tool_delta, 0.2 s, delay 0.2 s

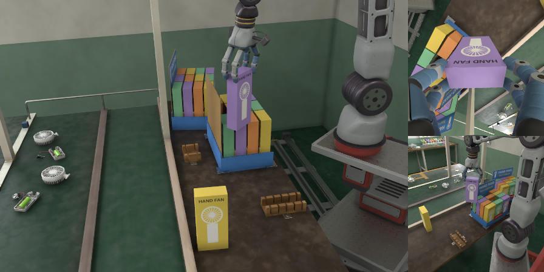R 98 430 1221, -8 99 6, -63 -1 -78, 81, tips 18 -49 147, 18 48 147, -18 48 147, -18 -49 147. Base. Camera 834, -2 47 88, 100 4 0

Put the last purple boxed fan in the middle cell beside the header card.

R448442441496500464485t500513500i500479499m500480499r500523499 B500500500
